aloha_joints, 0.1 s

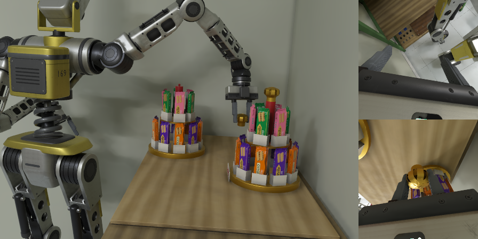R joints -20 134 -41 87 -40 53 -57, 250 -627 1017, -22 -13 -97, 45 -89 2, 39. L joints -25 7 1 134 48 -105 71, 212 113 858, -5 -62 -78, -82 47 -32, 110. Torso joints 469. Base. Camera -1115 -844 1292, 93 31 -20, 33 -94 4
[-0.435, 0.128, 0.024, 2.339, 0.835, -1.828, 1.237, 1.00, -0.351, 2.331, -0.719, 1.525, -0.698, 0.930, -0.990, 0.35, 0.469, 0.000, 0.000, 0.000]

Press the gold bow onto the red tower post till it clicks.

[-0.437, 0.128, 0.023, 2.340, 0.834, -1.825, 1.236, 1.00, -0.256, 2.391, -0.710, 1.603, -0.653, 1.035, -0.649, 0.31, 0.469, 0.000, 0.000, 0.000]
